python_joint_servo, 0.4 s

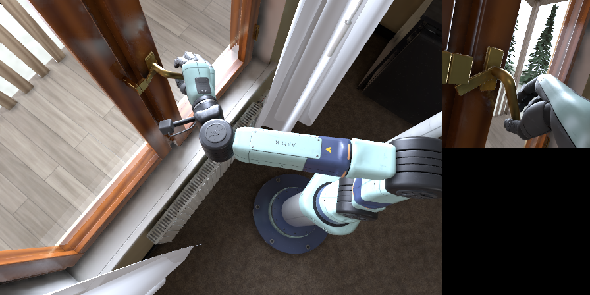R joints 66 8 2 90 -83 59 117, 108 -590 1233, -18 -71 -69, -67 -43 61, 20, tips 17 27 126, 21 62 126, 4 62 125, -13 62 122, -28 65 109. Camera 352 -268 1895, -22 -17 -96, -61 80 -1
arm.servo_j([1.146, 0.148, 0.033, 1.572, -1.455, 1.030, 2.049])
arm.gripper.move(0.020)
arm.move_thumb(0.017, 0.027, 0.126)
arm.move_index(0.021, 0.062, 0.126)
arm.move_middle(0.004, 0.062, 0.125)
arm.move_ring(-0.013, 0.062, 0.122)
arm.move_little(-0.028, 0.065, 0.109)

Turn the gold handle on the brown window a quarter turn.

arm.servo_j([1.124, 0.153, -0.006, 1.614, -1.707, 1.079, 1.919])
arm.gripper.move(0.001)
arm.move_thumb(0.008, 0.044, 0.121)
